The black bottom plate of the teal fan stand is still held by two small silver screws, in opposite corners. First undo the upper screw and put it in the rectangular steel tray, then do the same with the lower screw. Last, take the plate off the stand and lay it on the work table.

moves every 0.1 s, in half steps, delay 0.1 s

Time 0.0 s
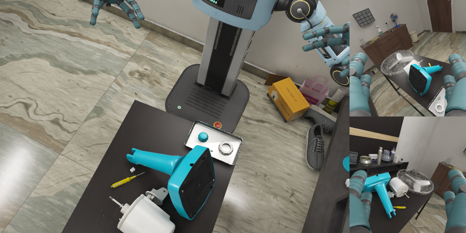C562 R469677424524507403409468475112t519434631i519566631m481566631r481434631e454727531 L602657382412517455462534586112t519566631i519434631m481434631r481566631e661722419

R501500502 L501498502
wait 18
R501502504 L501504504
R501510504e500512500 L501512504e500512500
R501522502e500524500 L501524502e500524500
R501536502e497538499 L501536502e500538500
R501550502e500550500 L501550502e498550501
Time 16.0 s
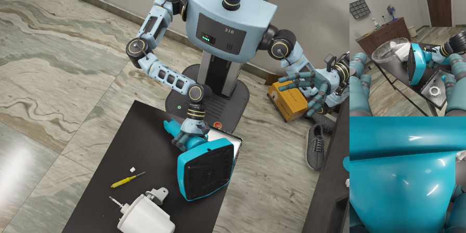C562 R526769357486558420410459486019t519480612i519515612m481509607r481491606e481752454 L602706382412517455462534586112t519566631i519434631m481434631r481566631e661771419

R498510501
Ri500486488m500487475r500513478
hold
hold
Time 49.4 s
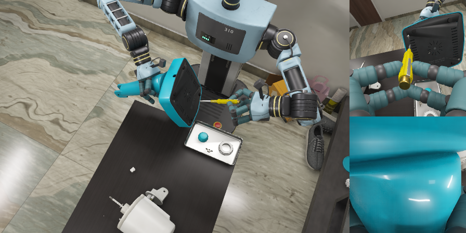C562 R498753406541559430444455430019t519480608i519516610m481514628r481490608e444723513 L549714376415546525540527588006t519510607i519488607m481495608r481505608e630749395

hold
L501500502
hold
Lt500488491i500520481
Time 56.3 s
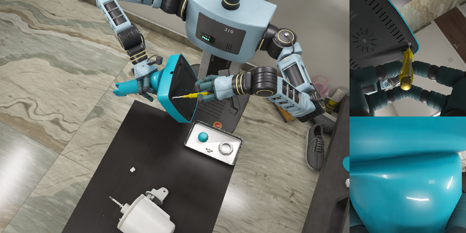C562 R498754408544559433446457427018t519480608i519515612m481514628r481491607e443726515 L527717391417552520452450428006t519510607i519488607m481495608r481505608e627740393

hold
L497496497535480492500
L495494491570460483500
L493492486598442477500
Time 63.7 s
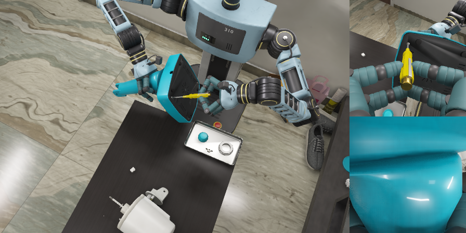C562 R497754408545558432446457428017t519481608i519514612m481515629r481491607e443726516 L531724389414548518509480597006t519510607i519488606m481495608r481505608e629752395

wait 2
L503498503
L507494502
hold
L505496502
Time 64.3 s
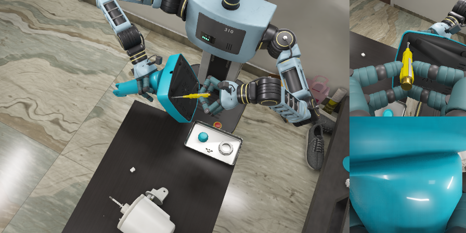C562 R498754408545558432446457428017t519481608i519514612m481515629r481491607e443726516 L531723389414548518509479597006t519510607i519488606m481495608r481505608e629752395

hold
L501500504
hold
Li500519483
hold
L501498502
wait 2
L503496503
L505494502
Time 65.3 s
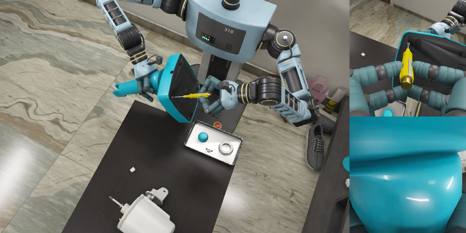C562 R498754408545558432446457427017t519481608i519514612m481515629r481491607e443726516 L531723389414548518509479597006t519510607i519488606m481495608r481505608e629752395

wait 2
L501498502
hold
L499500503
hold
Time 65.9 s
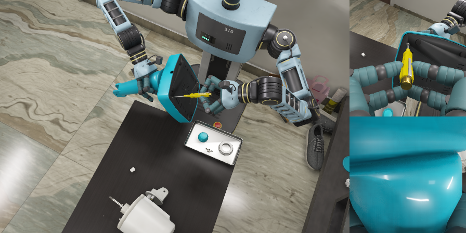C562 R498754408545558432446457427017t519481608i519514612m481515629r481491607e443726516 L531723389414548518509479597006t519510607i519488606m481495608r481505608e629752395

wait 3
Rt500511492i500487490m500494499r500516469 L503498501
hold
hold
L499500503
L497502503
hold
hold
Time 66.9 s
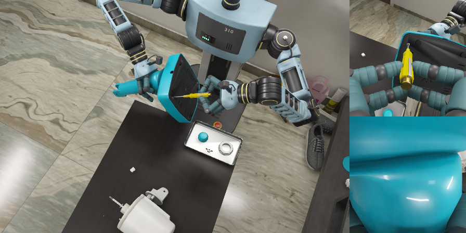C562 R498754408545558432446457427017t519481608i519514612m481515629r481491607e443726516 L531723389414548518509479597006t519510607i519488606m481495608r481505608e629752395

L501500502
hold
hold
L501496508535478492500
L499492515572456482500
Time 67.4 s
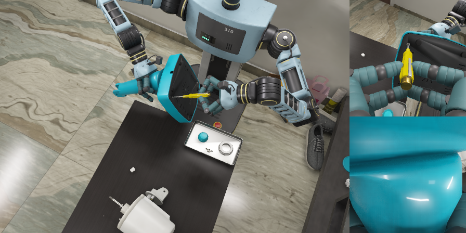C562 R498754408545558432446457427017t519481608i519514612m481515629r481491607e443726516 L531723389414548518509479597006t519510607i519488606m481495608r481505608e629752395

L499488522602440476500
L497486522614432474500
L496484518620430472500
L495482515620430472500
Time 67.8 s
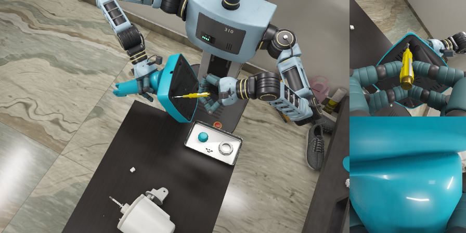C562 R498754408545558432446457427017t519481608i519514612m481515629r481491607e443726516 L530722391415549517476434571006t519510607i519488606m481495608r481505608e630750394

L493480509621430471500
L492480507620428472500
L490478502620428472500
L489480500620428472500
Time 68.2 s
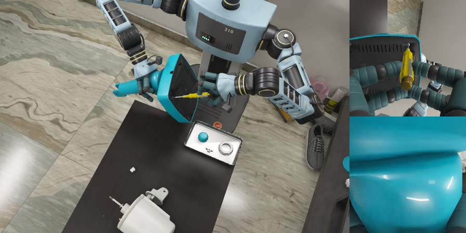C562 R498754408545558433446457427017t519481608i519514612m481515629r481491607e443726516 L529719393416551518448414504006t519510607i519488606m481495608r481505608e629745394

L489480493622428473500
L490484491616432473500
L494488494584450480500
Li500519484
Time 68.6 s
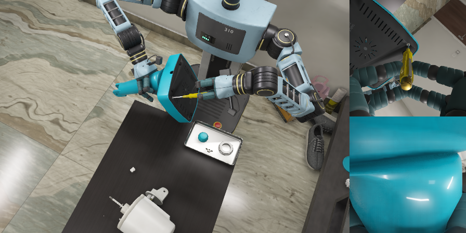C562 R498754408545559433446457427017t519481608i519514612m481515629r481491607e443726516 L527716391417552520449443435006t519510607i519488606m481495608r481505608e627741393

hold
L501498502
hold
hold
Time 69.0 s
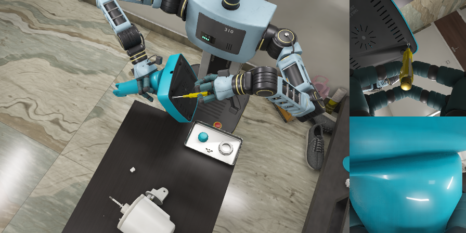C562 R498754408545558432446457427017t519481608i519514612m481515629r481491607e443726516 L527716391417552520453454424006t519510607i519488607m481495608r481505608e627739393

L505500502489506504500
L510500505471518508500
L515504507440536515500
L519508510412552521500
L519514510390564525500
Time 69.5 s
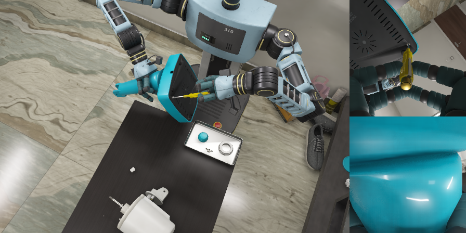C562 R498754408545558432446457427017t519481608i519514612m481515629r481491607e443726516 L528716391417552519449443435006t519510607i519488607m481495608r481505608e627740393

L518516508380570528500
L516518503376572528500
L515520499377574530500
L511520494376574528500
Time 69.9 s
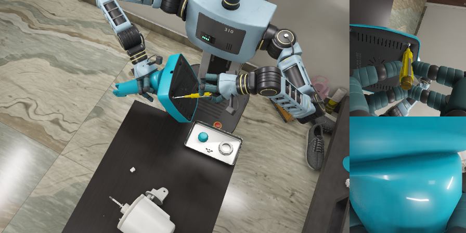C562 R498754408545558432446457427017t519481608i519514612m481515629r481491607e443726516 L530718392416551518448414500006t519510607i519488607m481495608r481505608e630744394

L509520490377574530500
L508516487375574530500
L506514481375574530500
L503510480375572530500
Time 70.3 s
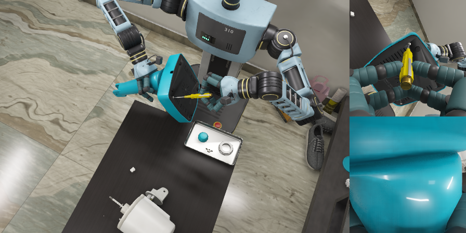C562 R498754408545558432446457427017t519481608i519514612m481515629r481491607e443726516 L532722391415549518476433571006t519510607i519488607m481495608r481505608e630749395

Ri500486489 L501506478375572530500
L496502478375572530500
L494498479374574528500
L493494479374574528500
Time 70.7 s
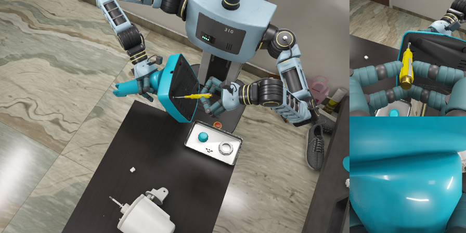C562 R498754408545558432446457427017t519481608i519514612m481515629r481491607e443726516 L532723387414547519518494598006t519510607i519488607m481495608r481505608e628753395

L491490482380570528500
L491492488414550520500
L494494496449528512500
hold
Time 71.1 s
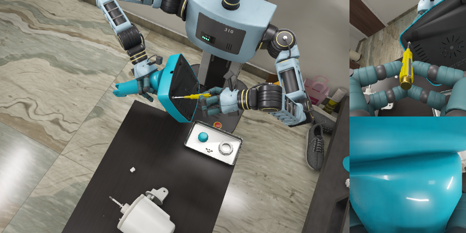C562 R498754408545558432446457427017t519481608i519514612m481515629r481491607e443726516 L530722384414547521547555569006t519510607i519488607m481495608r481505608e624753394

hold
hold
hold
hold
L502498506
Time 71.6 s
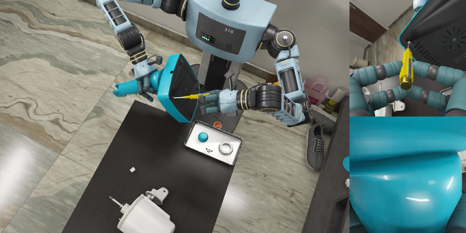C562 R498754408545558432446457427017t519481608i519514612m481515629r481491607e443726516 L530722383414547520549562561006t519510607i519488607m481495608r481505608e623753394

L501498508
L503498508500502500500
hold
hold
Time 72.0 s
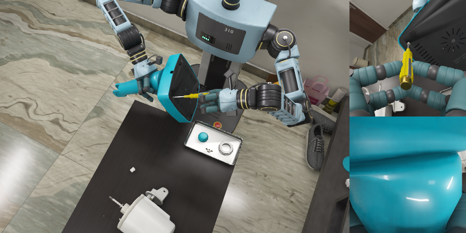C562 R498754408545558432446457427017t519481608i519514612m481515629r481491607e443726516 L530722384414547521549562561006t519510607i519488607m481495608r481505608e623753394

hold
L501498504
hold
L497500503
L495502504
hold
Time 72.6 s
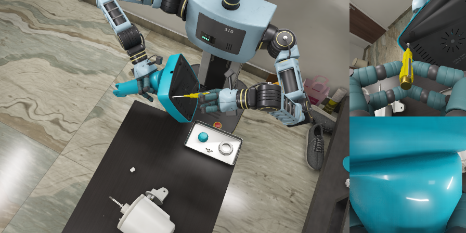C562 R498754408545558432446457427017t519481608i519514612m481515629r481491607e443726516 L530722384414547521549562561006t519510607i519488607m481495608r481505608e623753394

hold
hold
L505504507535478492500
L507506512570458483500
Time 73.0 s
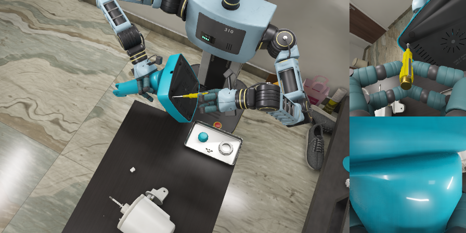C562 R498754408545558432446457427017t519481608i519514612m481515629r481491607e443726516 L529722385414547521549562562006t519510607i519488607m481495608r481505608e623753394

L509508518598442477500
L509506520610436475500
L508502523614432474500
L506498523616432473500
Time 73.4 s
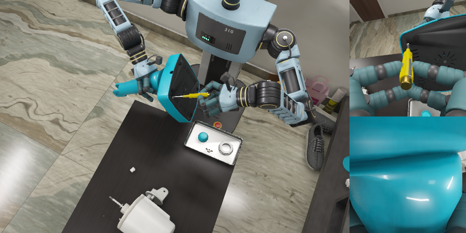C562 R497754408545558432446457427017t519481608i519514612m481515629r481491607e443726516 L530723387414547519530516594006t519510607i519488607m481495608r481505608e626753394

L504494524616432473500
L502494523616432473500
L499490522616432473500
L499486520616432473500
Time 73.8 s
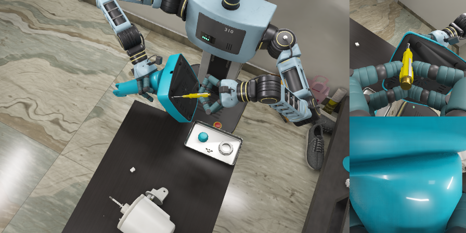C562 R498754408545558432446457427017t519481608i519514612m481515629r481491607e443726516 L531723390414548517492454589006t519510607i519488607m481495608r481505608e629751395

L496484518616432473500
L495482515616432473500
L493480511616432473500
L491480505618432473500
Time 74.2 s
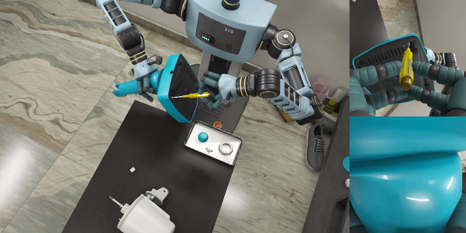C562 R498754408545558432446457427017t519481608i519514612m481515629r481491607e443726516 L530721392415550517458417536006t519510607i519488607m481495608r481505608e630747394

Rt500511493r500516468 L490480502618432473500
L489480500616432473500
L490482495616432473500
L491484493609434473500
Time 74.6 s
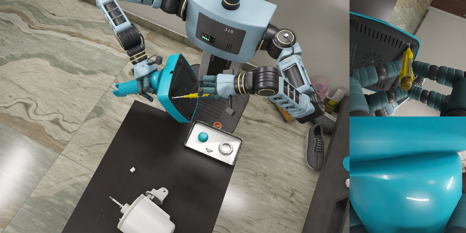C562 R498754408545558432446457427017t519481608i519514612m481515629r481491607e443726516 L528718392416552519445424464006t519510607i519488607m481495608r481505608e628743394

L494488494580452480500
L497494497547472488500
hold
hold
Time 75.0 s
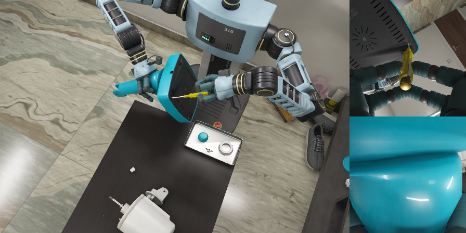C562 R498754408545558432446457427017t519481608i519514612m481515629r481491607e443726516 L527716391417552520453453425006t519510607i519488607m481495608r481505608e627740393

hold
hold
L506498504487508505500
L510498505471518508500
L515504507440536515500
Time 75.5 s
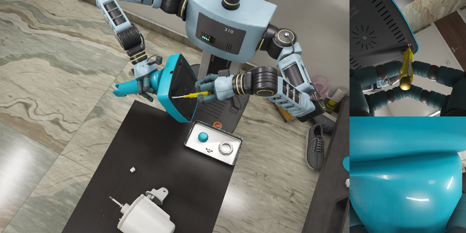C562 R498754408545558432446457427017t519481608i519514612m481515629r481491607e443726516 L527716391417552520453454425006t519510607i519488607m481495608r481505608e627740393

L518510508412552521500
L518514508390564525500
L517518507380570528500
L516520503377572530500
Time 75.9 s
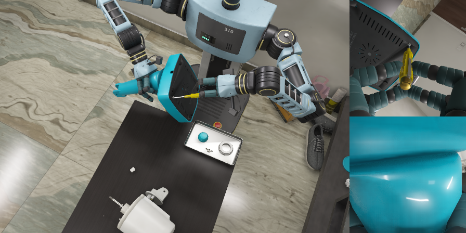C562 R498754408545558432446457427017t519481608i519514612m481515629r481491607e443726516 L529717392416552518445425462006t519510607i519488607m481495608r481505608e629742394

L514520497377574530500
L512520491376574528500
L509518488374574528500
L507516485375574530500
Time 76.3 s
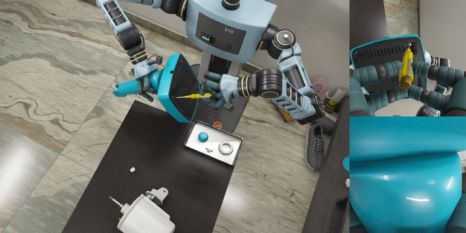C562 R498754408545558432446457427017t519481608i519514612m481515629r481491607e443726516 L532721392415550517459417538006t519510607i519488607m481495608r481505608e630747394

L505512483375574530500
L501508480375572530500
L499504479375572530500
L496498478375572530500
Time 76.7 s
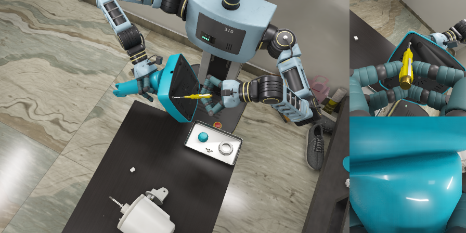C562 R498754408545558432446457427017t519481608i519514612m481515629r481491607e443726516 L532723389414548518497461592006t519510607i519488607m481495608r481505608e630752395

L494496479374574528500
L493490481374574528500
L490488484382570527500
L492490490414550520500
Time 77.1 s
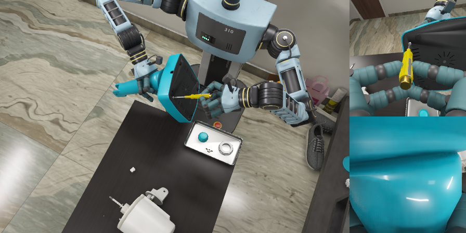C562 R498754408545558432446457427017t519481608i519514612m481515629r481491607e443726516 L531723385414547520536529589006t519510607i519488607m481495608r481505608e626753394

L492494496449528512500
L498498501
hold
hold
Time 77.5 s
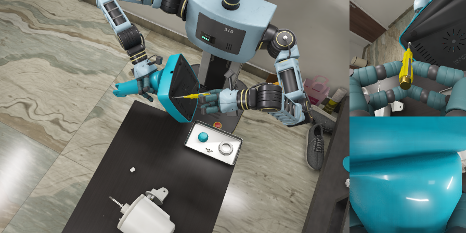C562 R498754408545558432446457427017t519481608i519514612m481515629r481491607e443726516 L530722384414547521549561562006t519510607i519488607m481495608r481505608e623753394

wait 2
L501498504
L500496506500502500500
hold
L500498506
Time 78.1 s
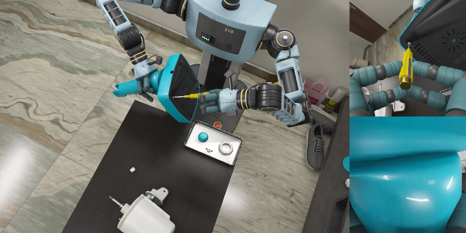C562 R498754408545558432446457427017t519481608i519514612m481515629r481491607e443726516 L530722384414547521549562561006t519510607i519488607m481495608r481505608e623753394

L499500504
L497502503
hold
hold
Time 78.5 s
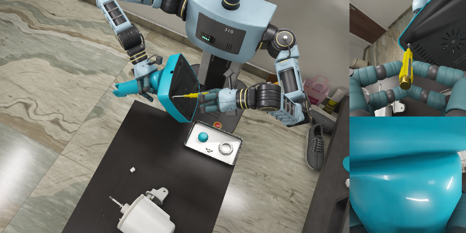C562 R498754408545558432446457427017t519481608i519514612m481515629r481491607e443726516 L529722384414547521549562561006t519510607i519488607m481495608r481505608e623753394

hold
L505504509539476490500
L507506514579452482500
L510508522610434475500
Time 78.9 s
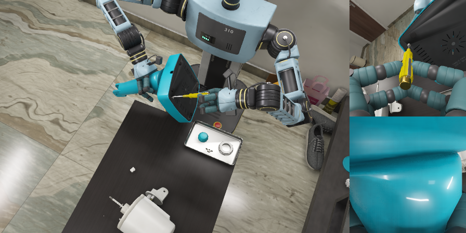C562 R497754408545558432446457427017t519481608i519514612m481515629r481491607e443726516 L529722385414547521547555569006t519510607i519488607m481495608r481505608e623753394

L511506524624428472500
L509502524628426471500
L507498525630424470500
L503494526631424468500
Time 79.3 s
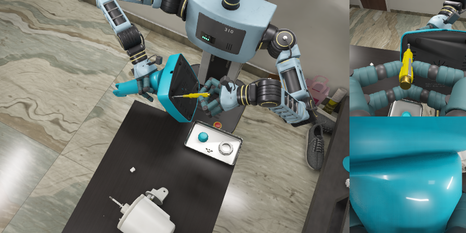C562 R498754408545558432446457427017t519481608i519514612m481515629r481491607e443726516 L531723388414547518517492598006t519510607i519488607m481495608r481505608e627753395

L501490525631422468500
L498484524631422470500
L494482519631422470500
L493480515631424470500
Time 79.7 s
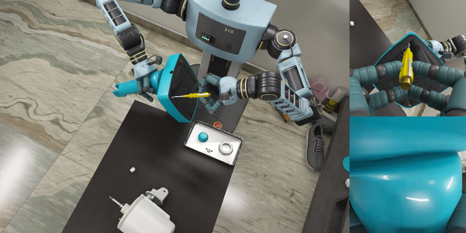C562 R498754408545558432446457427017t519481608i519514612m481515629r481491607e443726516 L531721391415549517473430566006t519510607i519488607m481495608r481505608e630749394

L491478512630424470500
L489478506630424470500
L490478502630422470500
L488480496631422470500
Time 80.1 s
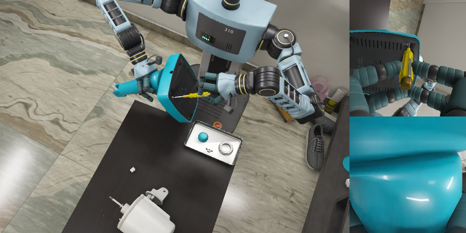C562 R498754408545558432446457427017t519481608i519514612m481515629r481491607e443726516 L529718393416551518447416491006t519510607i519488607m481495608r481505608e629744394

L489482493625426470500
L492486495592446478500
hold
hold
